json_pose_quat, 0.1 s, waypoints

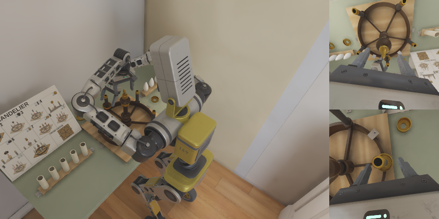R 533 -9 91, -4 48 -88, 100 9 1, 76. L 373 1 293, 0 0 -100, 37 93 0, 76. Base. Camera -285 627 1147, 36 -57 -74, -79 -61 8
{"right": {"position": [0.533, -0.009, 0.091], "rotation": [0.182, -0.653, -0.715, -0.171], "gripper": 0.076}, "left": {"position": [0.373, 0.001, 0.293], "rotation": [0.003, -0.189, -0.982, -0.001], "gripper": 0.076}, "base": [0.000, 0.000, 0.000]}

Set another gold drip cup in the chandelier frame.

{"right": {"position": [0.508, -0.141, 0.131], "rotation": [0.180, -0.659, -0.711, -0.167]}, "left": {"position": [0.412, -0.001, 0.308], "rotation": [0.037, 0.099, -0.994, 0.005]}}
